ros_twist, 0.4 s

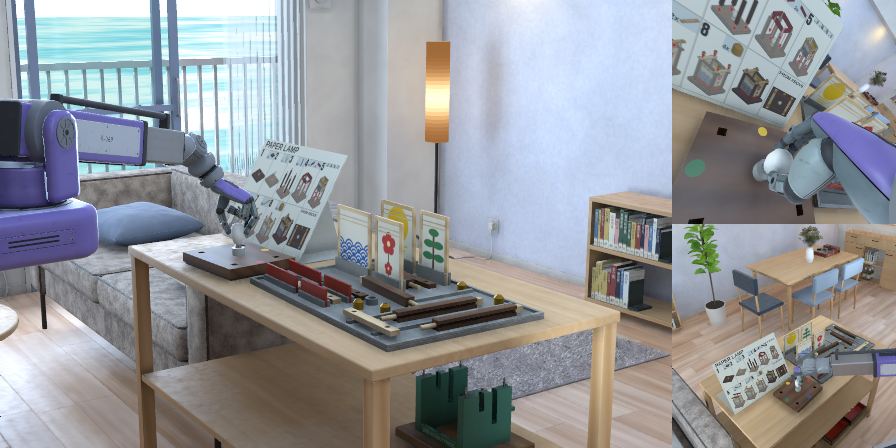R 686 312 878, 0 1 -100, 88 -47 -1, 27, tips 16 26 122, 25 68 123, 6 68 123, -8 29 65, -17 31 57. Base. Camera -584 -1742 1399, 60 78 -21, 79 -61 -1

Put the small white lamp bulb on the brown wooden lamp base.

twist: {linear: {x: -0.003, y: 0.000, z: -0.001}, angular: {x: 0.00, y: 0.01, z: -2.03}}
gripper: {position: 0.012}
thumb: {thumb_x: -0.004, thumb_y: 0.001, thumb_z: 0.000}
index: {index_x: 0.000, index_y: 0.000, index_z: 0.000}
middle: {middle_x: 0.000, middle_y: 0.000, middle_z: 0.000}
ring: {ring_x: 0.000, ring_y: 0.000, ring_z: 0.000}
little: {little_x: 0.000, little_y: 0.000, little_z: 0.000}
cmd_vel: {linear: {x: 0.000, y: 0.000}, angular: {z: 0.000}}
